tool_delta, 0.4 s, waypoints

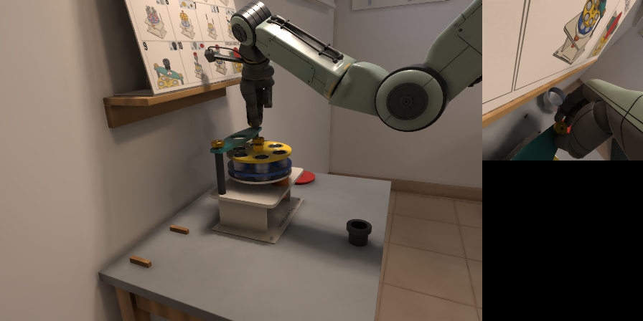R 25 174 832, 0 100 0, 15 0 99, 17, tips 13 38 147, 31 72 149, 8 76 148, -14 52 68. Camera 397, -2 32 95, 100 6 0

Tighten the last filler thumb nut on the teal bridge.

R500501499500500501503t499499499i500501500m500502501r500500500
